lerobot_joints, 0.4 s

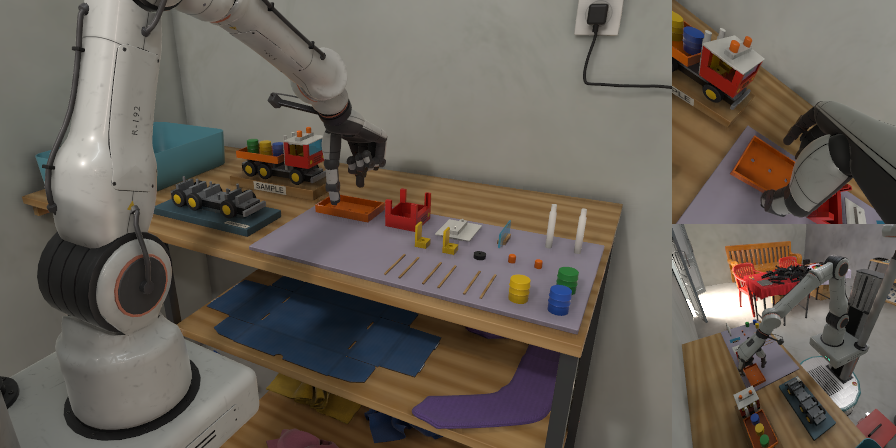R joints -3 12 108 -7 25 -6, 681 51 66, 1 0 -100, 100 4 1, 59, tips 21 11 177, 22 122 178, 9 62 106, -14 57 94, -30 55 85. Torso joints 375. Base. Camera -258 -545 465, 76 51 -40, 55 -84 -3
{"j1.pos": -2.7, "j2.pos": 12.3, "j3.pos": 108.5, "j4.pos": -6.5, "j5.pos": 25.2, "j6.pos": -5.8, "grip.pos": 43, "thumb_x.pos": 21.4, "thumb_y.pos": 11.4, "thumb_z.pos": 176.9, "index_x.pos": 21.5, "index_y.pos": 121.7, "index_z.pos": 177.9, "middle_x.pos": 8.9, "middle_y.pos": 61.9, "middle_z.pos": 105.5, "ring_x.pos": -14.1, "ring_y.pos": 57.1, "ring_z.pos": 93.8, "little_x.pos": -30.5, "little_y.pos": 55.4, "little_z.pos": 84.6, "t1.pos": 375.4, "forward.pos": 0.0, "left.pos": 0.0, "turn_left.pos": 0.0}

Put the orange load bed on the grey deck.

{"j1.pos": -2.6, "j2.pos": 13.1, "j3.pos": 109.4, "j4.pos": -6.5, "j5.pos": 22.7, "j6.pos": -4.9, "grip.pos": 44, "thumb_x.pos": 21.4, "thumb_y.pos": 11.1, "thumb_z.pos": 176.9, "index_x.pos": 21.6, "index_y.pos": 121.9, "index_z.pos": 178.2, "middle_x.pos": 8.1, "middle_y.pos": 61.8, "middle_z.pos": 105.6, "ring_x.pos": -14.9, "ring_y.pos": 57.2, "ring_z.pos": 94.0, "little_x.pos": -29.9, "little_y.pos": 55.5, "little_z.pos": 85.4, "t1.pos": 375.4, "forward.pos": 0.0, "left.pos": -0.2, "turn_left.pos": 0.0}
